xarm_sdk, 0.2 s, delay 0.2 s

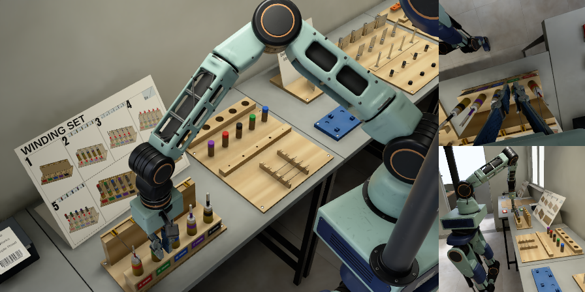R 284 444 116, 0 0 -100, -17 99 0, 12. Base. Camera -303 677 1049, 60 -39 -70, -54 -84 1
arm.set_servo_cartesian([283.8, 443.5, 115.5, -180.0, 0.1, -170.3])
arm.set_gripper_position(74)
base.move(0.0, 0.0, 0.0)

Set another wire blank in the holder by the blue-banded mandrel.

arm.set_servo_cartesian([283.3, 442.0, 133.1, -180.0, 0.1, -170.6])
base.move(-0.1, 0.1, 0.0)
